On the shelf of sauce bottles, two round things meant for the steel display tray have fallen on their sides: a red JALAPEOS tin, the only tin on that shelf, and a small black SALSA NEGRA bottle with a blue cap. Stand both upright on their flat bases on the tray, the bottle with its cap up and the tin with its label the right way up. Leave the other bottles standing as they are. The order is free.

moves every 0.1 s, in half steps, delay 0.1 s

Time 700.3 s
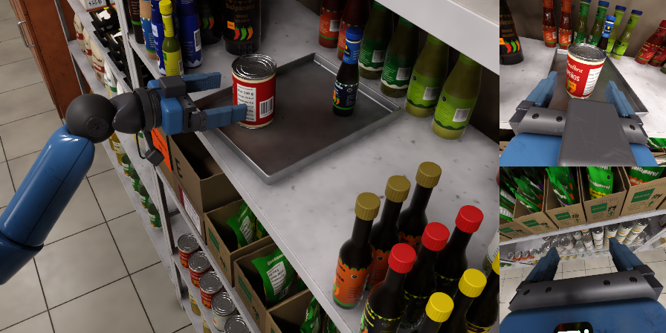C544 R497690287563565541550506414094e384644237 L486621421589514544545500411094e384660351

L434488467
L448490473
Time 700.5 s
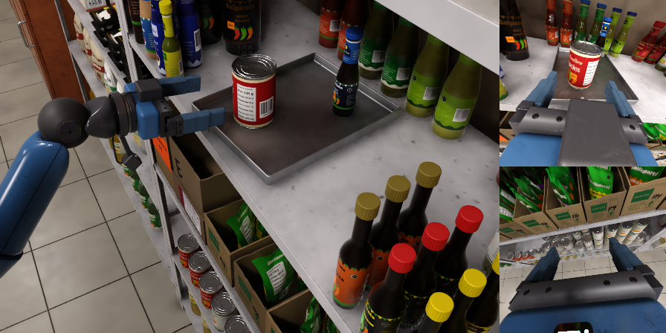C544 R497690286563565541550506414094e384644237 L478619417589514544545500411094e379660346

L464494482
L482496492
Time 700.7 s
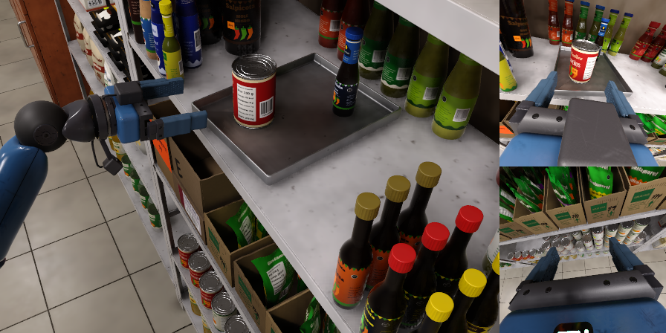C544 R497690286563565541550506414094e384644237 L472619413589514544545500411094e376660343

L496498498
hold
